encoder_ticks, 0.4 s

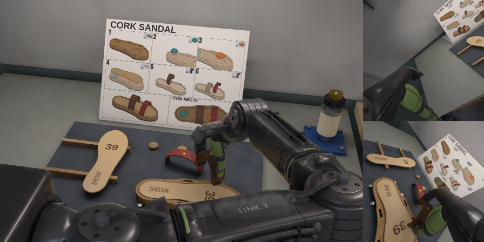R joints 86 68 -95 97 93 -45 -8, 515 -306 98, 0 1 -100, 82 58 0, 71, tips 15 5 125, 23 91 126, 6 91 125, -10 42 56, -22 41 51. L joints -2 107 17 125 88 -64 44, 409 340 268, 0 0 -100, -100 0 0, 96, tips 15 12 123, 21 -106 124, 4 -106 125, -13 -107 122, -28 -104 102. Torso joints 411. Base. Camera -274 -358 790, 80 12 -59, 16 -99 1
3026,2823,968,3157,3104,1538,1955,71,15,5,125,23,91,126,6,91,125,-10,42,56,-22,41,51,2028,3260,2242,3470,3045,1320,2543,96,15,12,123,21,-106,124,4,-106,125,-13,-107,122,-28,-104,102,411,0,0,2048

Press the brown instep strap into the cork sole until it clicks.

3031,2835,949,3303,2818,1505,2403,57,16,24,125,23,83,126,6,83,125,-11,42,56,-21,41,51,2027,3260,2242,3469,3045,1321,2543,96,15,12,123,21,-106,124,4,-106,125,-13,-107,122,-28,-104,102,411,0,0,2048
